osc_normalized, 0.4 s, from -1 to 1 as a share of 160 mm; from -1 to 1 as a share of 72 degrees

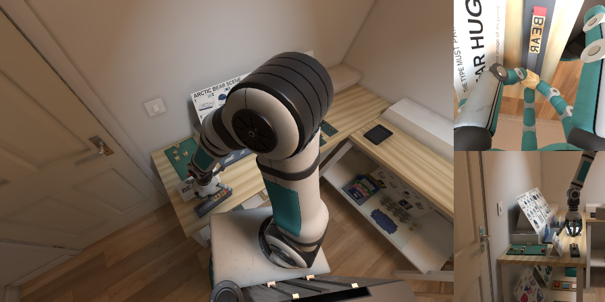R 302 226 951, 0 -1 -100, -95 31 0, 21, tips 0 -19 147, 100 -32 139, 11 15 147, -10 14 146, -104 -34 137. Base. Camera 11 178 1703, 56 -8 -82, -13 -99 0

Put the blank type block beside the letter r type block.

[-0.034, -0.029, -0.403, 0.002, 0.002, 0.329, 0.92, 0.000, 0.000, 0.000, 0.000, 0.000, 0.000, 0.000, 0.000, 0.000, 0.000, 0.000, 0.000, 0.000, 0.000, 0.000, 0.000, 0.000, 0.000]
